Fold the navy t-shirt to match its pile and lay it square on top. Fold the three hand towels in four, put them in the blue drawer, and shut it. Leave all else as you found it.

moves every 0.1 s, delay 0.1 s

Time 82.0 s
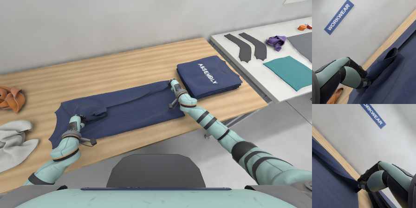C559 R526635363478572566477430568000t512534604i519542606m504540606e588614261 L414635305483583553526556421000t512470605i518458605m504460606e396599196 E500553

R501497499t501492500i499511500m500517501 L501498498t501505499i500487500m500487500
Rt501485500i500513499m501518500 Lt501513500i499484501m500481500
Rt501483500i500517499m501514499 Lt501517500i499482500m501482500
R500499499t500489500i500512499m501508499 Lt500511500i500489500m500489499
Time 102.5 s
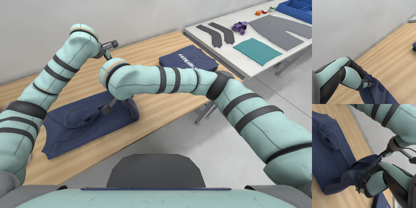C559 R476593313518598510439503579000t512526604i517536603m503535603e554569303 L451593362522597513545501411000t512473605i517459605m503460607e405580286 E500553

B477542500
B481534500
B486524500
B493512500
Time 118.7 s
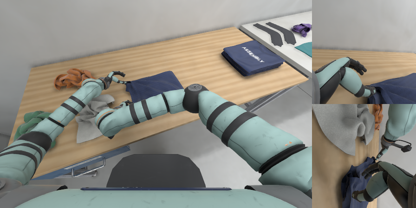C559 R478627313555579526450506586046t513510604i517568605m503568605e536575296 L456628368577558528532504405046t513490604i518432606m504431605e402600266 E500553

R504490497500500512500 L501489502494501512500
R504490496500501512500 L502488502494501512500
R504489496500501512500 L502488501494501513500
R505490496500500512500 L502489501494501513500
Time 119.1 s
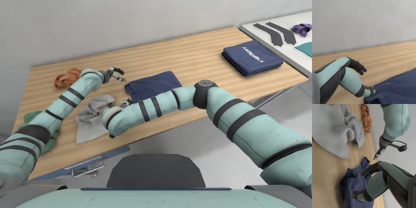C559 R478623312539588526450497587046t513510604i517568605m503568605e544575299 L456624369564573521530501405046t513490604i518432606m504431605e402596270 E500553

R505491496499500512500 L502489502494501512500
R506491496499501512500 L503488502494501512500
R507490497500501512500 L503488502494501513500
R507490497500500512500 L504488502494501513500
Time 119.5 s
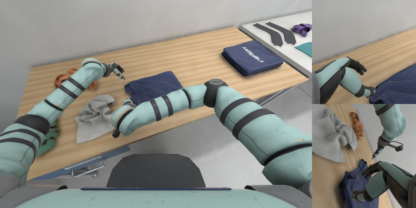C559 R480620311522594525452488587046t513510604i517568605m503568605e552575301 L456621370549586513529498404046t513490604i518432606m504431605e403590277 E500553

R508491496500500512500 L505489502494501513500
R509492497500500512500 L505489502494501512500
R510492497500500512500e523499501 L505489503494501512500
R511492497500501512500 L505489503494501512500
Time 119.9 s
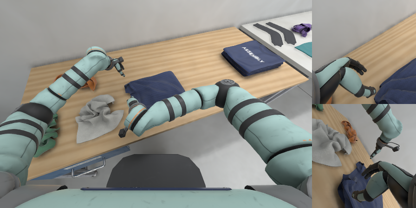C559 R482616310504597525455480587046t513510604i517568605m503568605e561576301 L457617372533594504528495404046t513490604i518432606m504431605e407584285 E500553

R510493498499501510500 L505490502496501510500
R507495498499500507500 L504493501497501507500
R504497498 L502495500498500504500
hold
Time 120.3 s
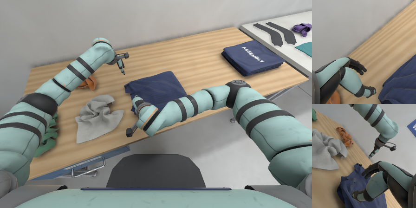C559 R485614309491597524458475587046t513510604i517568605m503568605e570577301 L458614373520598498528492404046t513490604i518432606m504431605e411580291 E500553

hold
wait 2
R501498499
L501499499
L501500499
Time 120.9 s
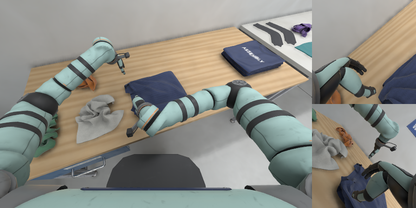C559 R485614309491597524458475587046t513510604i517568605m503568605e570577301 L458614373519598498528492404046t513490604i518432606m504431605e412579291 E500553

hold
hold
hold
R501502501501501498500t500497500i500503500m500504500 L502501499501500498500t500503500i500497500m500497500
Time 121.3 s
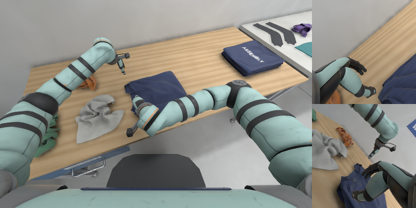C559 R485614309491597524458475587046t513510604i517568605m503568605e570577301 L458614373519598498528492404046t513490604i518432606m504431605e412579291 E500553

R501506503502501495500 L504505499502500495500
R500509505503502491500m500503500 L507509498503499493500
R500512506504502488500 L509513498504499491500
R500514506504502488500 L509514498505500490500
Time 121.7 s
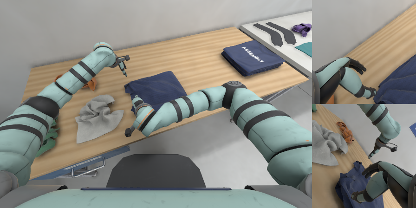C559 R486618312502596527458476587051t513507604i518571605m503571605e567577301 L460618373528596501528493404051t513492604i518429606m503429605e411582289 E500553

R500514506504503488500e483501499 L509514497505499489500
R501514506504503487500 L509514497504499489500
R501514507504502487500 L510514498504500489500
R501514507504502488500 L510514498505500489500
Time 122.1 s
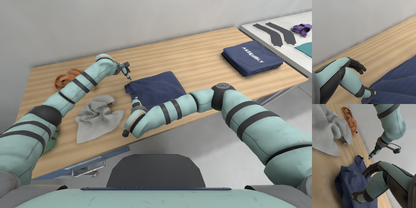C559 R486625315521592532457479588051t513507604i518571605m503571605e560579300 L465625372543590507528494404051t513493604i518429606m503429605e411589285 E500553

R501513506504502489500 L509514498505499490500
R501511504503502491500 L508511498503499492500
R501507503502502493500 L506507498502499494500
R501502501 L503503498
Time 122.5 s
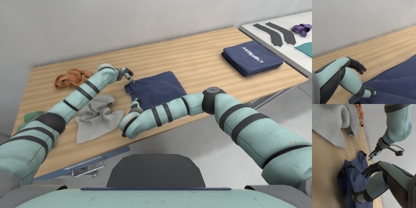C559 R487631318537586536457482588051t513507604i518571605m503571605e553582298 L469631372555583512528496404051t513493604i518429606m503429605e412595281 E500553

R501500499501500499500 L502500498501500499500
R501499499 L502498499
hold
hold
R500498499
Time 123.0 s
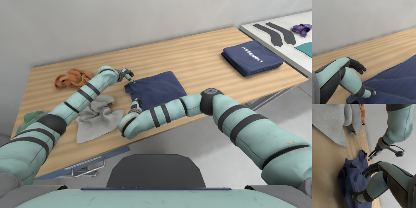C559 R487631319539585537457482588051t513507604i518571605m503571605e552582297 L469632372556582514528496404051t513493604i518429606m503429605e413596280 E500553

hold
R501499499 L501499499
R502501499 L501501499
R502504498 L501503499
R502506498 L501505499
R502507498e499498501 L501506499
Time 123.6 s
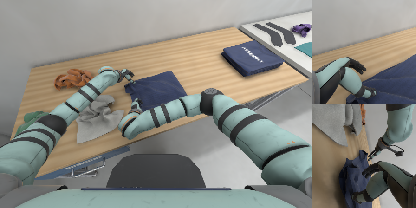C559 R487633319539585537457482588051t513507604i518571605m503571605e552583297 L469633372556582514528496404051t513493604i518429606m503429605e413596280 E500553

R502507499e499498502 L501506499
R502506499 L501507499
R502506499 L501507499
R502507498 L501506499
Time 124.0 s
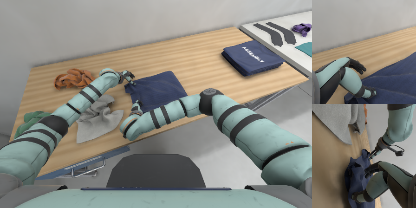C559 R487636318539585537456482588051t513507604i518571605m503571605e551583297 L469636372556582514528496404051t513493604i518429606m503429605e414597279 E500553

R502507498 L501506499
R502506498 L501505499
R502504499 L501504499
R501502499 L501502499
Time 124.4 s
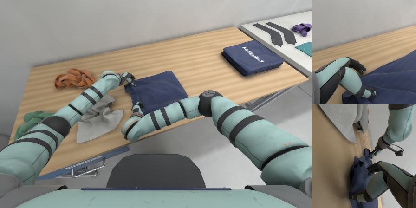C559 R488640318539584537456482588051t513507604i518571605m503571605e551584296 L469639372556582514528496404051t513493604i518429606m503429605e415598279 E500553

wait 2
Rt501499501
L501499499
Rt502499501 Lt499500500
hold
R502497499
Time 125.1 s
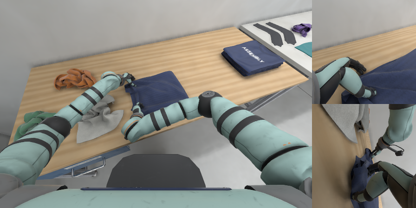C559 R488640318539585536457482588051t512508605i517571605m503571605e551584296 L469640372556582514528497404052t513493604i518429606m504428605e415598279 E500553

R502494499 Lt498500500
R502492498t502498500
R502492496t500500499
R502495493 L501499499501499501500
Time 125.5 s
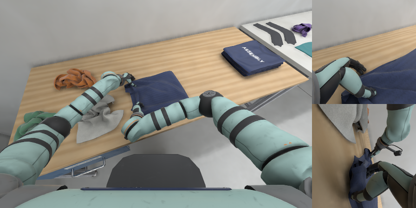C559 R488638318539585537457482588052t514507605i517571605m503571605e552584296 L469640372556582514528496404052t513493604i518429606m504429605e415598279 E500553

R503498492499500500500 L501500498502498501500m499499500
R503500492t499500500 L501500498503498501500t498500500
R502502494498501499500 L501500499503498501500
R501505497498502499500e496500499 L501501499503498501500
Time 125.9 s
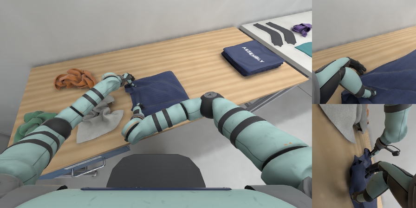C559 R489638315539585536456483588052t513507604i517571605m503571605e553586296 L469640372555582517530499405052t513493604i518429606m503428605e416600278 E500553

R500506499498502499500 L501501499503498501500
R500505500 Lt498500500m501500500
R501503500499500500500 L502501499501499501500
hold
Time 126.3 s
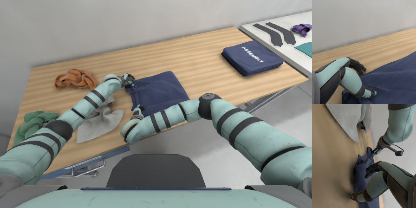C559 R489641315541585533458486590052t512507604i517572605m503571605e551586296 L469641373554582521533502406052t514493604i518429606m503428605e416601277 E500553

Ri501500500 Lt497500500
hold
Rt501500500
Rt501505500i501495500m500495500 L502501500500501500500t498495500i500503499m500505500
R501500501 L502501499498503499500t499495500
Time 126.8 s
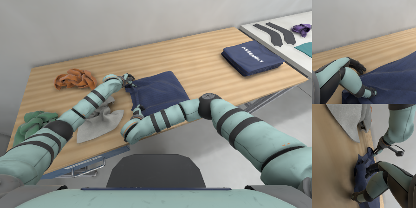C559 R489641315541585532458486590052t512507604i517572605m503571605e551586296 L469641373554582521533502406052t514493604i518429606m504428605e417602277 E500553

R501500502t501506500i501494500m500495500 L502501499497503499500t499495500i500504500m500505500
R501500502t500505500i500494500m500495500 L501501499t499495500i500505500m500505500
R501500501501500501500t500504500m500495500 L501501498i500505500
R501500501t500504500i500495500m500495500 L502501497i500505500m499505500
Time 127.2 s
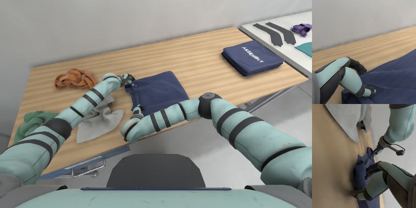C559 R489641315540585533458486590041t513513604i517568605m503565605e551586296 L470641372555582516530499405044t514490605i518435605m504433605e416600278 E500553

R501500502t500504500i501495500m500495500 L502501497t498495500i500505500m499505500
R501500502500499500500m500495500 Li500504500m499505500
R501500502501499500500t500504500i501495500m500495500 L502501498t499495500i500505500
R501500502m500495500 L502501497i500504500m500505500
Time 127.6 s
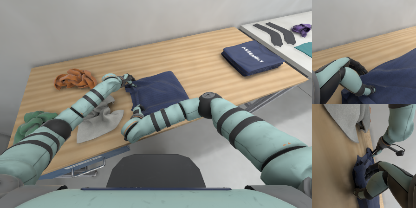C559 R488641316540585534457484589032t513517604i517564605m503559605e551585296 L470641371555582517530499405036t514487605i518440605m503438605e415600278 E500553

R500500502t500504500i500496500m500495500 L502501497t499495500i500504500
R500500502500500500500t500504500i500496500m500495500 Lt498495500i500505500m500504500
Rt500504500i500496500m500495500 L502501498t498495500m500505500
R501501501500499500500t500504500i500496500m500495500 L502501497t498494500i500505500
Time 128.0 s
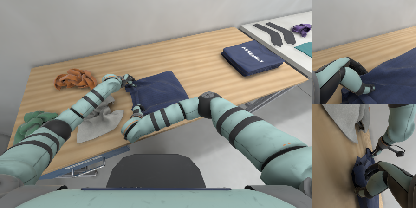C559 R488641317539585535457483589024t512520604i517560605m503553605e551585296 L470641371556582517530499405028t514484605i518445605m504441605e415601277 E500553

R501501502t500505500m500494500 Lt498494499i500505500m500505500
R501500502500500500500i501496501m500494500 L501501498t498493499i500505500m500505500
R501500503501500500500t500505500m500494500 L502501498i500506500m500505500
R501501503t500506500i501496500m500493499 L502501498t498494500i500506500m500505500
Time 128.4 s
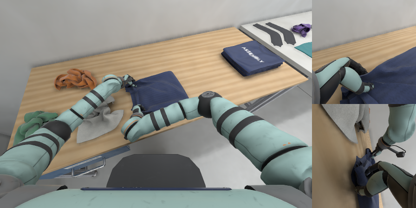C559 R488640318539585536457482588018t512523605i517557605m503549606e551585297 L470641370555582517530499405019t514480605i518450606m504446605e415601277 E500553

R501501502t500507500i500494500m500492499 Lt498494500i500507500m500505500
Rt500508500i500494500m500492499 L501501499t498494500i500507499m500505500
Rt500503499m500492498 Lt498497499i500509498m500506500
Rt501511497i500495498m501494497 Lm500506499
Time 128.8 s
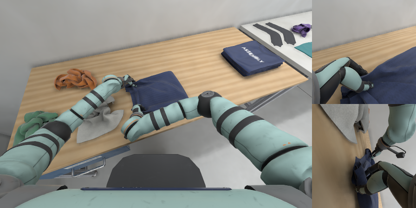C559 R487640319539584537457482588012t512524606i517553606m503544608e551584297 L471641369555582517530499405013t514478605i518455606m504450606e415601276 E500553

Rt502524492i500487496m502490495 Lm500506499
Rt504535486i499480492m502487493 Lm500506499
Rt504536483i499479491m501485492 Li499502499m500506499
Lm500506499
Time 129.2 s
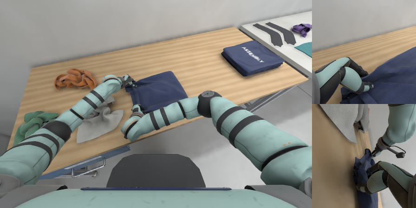C559 R487640319539584537457482588003t513530605i515548605m504544607e551584297 L471641369555582517530499405011t514479605i518458605m504454606e415601276 E500553

Lm500506499
Lt499491498i499504498m500503498
Rm501484491 Lt500479494i499511495m500506496
Lt502469488i498518491m500510494
Lt502467486i497520490m500511494
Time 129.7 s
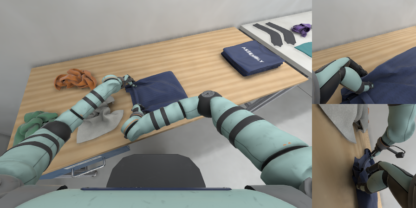C559 R487640319539584537457481588003t514530605i520547604m504544608e550584297 L470641369555582517530499405008t514478605i518459605m504456606e415601276 E500553

Li496519490
R501500498 L501498499500500501500i497520489m503510495
R501497499498500501500 L501495499t502469486i497521488m503511495
R502492499497500501500 L502490500500500501500t502468486
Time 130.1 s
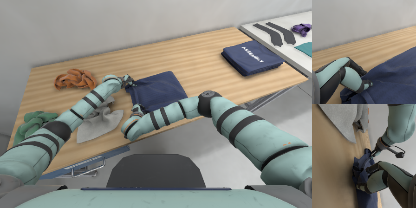C559 R487640319539584537457482588003t514530605i520547604m503544608e551584297 L471640369555582516530499405004t515475604i518459605m501458605e415601276 E500553

R503486499497501501500e505492505 L503485500499500502500
R503484500498501501500 L503482500t501474490i498517491m502509495
R503483500498501501500 L503482500500500502500t500482494i498513494m501507497
R503483500498501501500 L503483499500500502500t500483495i499512495m501506497
